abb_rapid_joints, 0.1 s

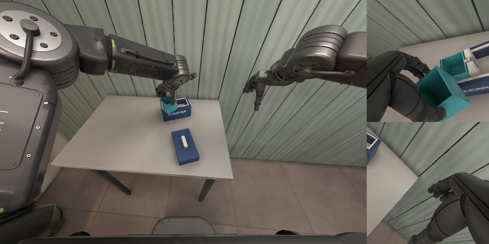R joints 142 62 -126 123 -96 67 -120, 481 -240 264, 0 0 -100, 100 0 0, 81, tips 13 -10 103, 18 89 104, 3 90 105, -11 90 102, -24 88 86. L joints 120 7 -128 83 90 -75 111, 594 67 171, -1 0 -100, -75 -66 1, 52, tips 12 -9 104, 20 -74 106, 6 -74 105, -8 -35 47, -18 -35 42. Torso joints 697. Base. Camera 133 -2 526, 67 0 -74, -1 -100 0
T_ROB_R: MoveAbsJ [142.4,61.5,-126.1,122.7,-96.2,67.2,-119.9], vmax, fine, tool0;
T_ROB_R: g_MoveTo 80.6;
T_ROB_R: Set_thumb [12.5,-10.4,103.3];
T_ROB_R: Set_index [17.8,89.0,104.3];
T_ROB_R: Set_middle [3.3,89.6,105.3];
T_ROB_R: Set_ring [-10.5,89.9,102.2];
T_ROB_R: Set_little [-23.7,87.8,85.8];
T_ROB_L: MoveAbsJ [120.4,7.5,-128.3,83.5,90.0,-75.1,111.2], vmax, fine, tool0;
T_ROB_L: g_MoveTo 52.4;
T_ROB_L: Set_thumb [12.3,-9.2,104.4];
T_ROB_L: Set_index [20.2,-74.3,105.7];
T_ROB_L: Set_middle [5.7,-74.2,105.2];
T_ROB_L: Set_ring [-8.0,-35.2,47.2];
T_ROB_L: Set_little [-18.3,-35.1,42.4];
Set_torso [697.0];
Set_base [0.0,0.0,0.0];

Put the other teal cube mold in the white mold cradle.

T_ROB_R: MoveAbsJ [142.4,61.5,-126.1,122.7,-96.1,67.2,-119.9], vmax, fine, tool0;
T_ROB_L: MoveAbsJ [113.7,2.8,-124.6,65.3,88.1,-66.1,86.7], vmax, fine, tool0;
T_ROB_L: g_MoveTo 37.6;
T_ROB_L: Set_thumb [12.9,-28.0,101.5];
T_ROB_L: Set_index [18.9,-65.3,105.7];
T_ROB_L: Set_middle [5.4,-62.9,104.0];
T_ROB_L: Set_ring [-8.1,-35.3,47.2];
T_ROB_L: Set_little [-18.1,-35.1,42.3];
Set_base [0.0,-0.1,0.0];
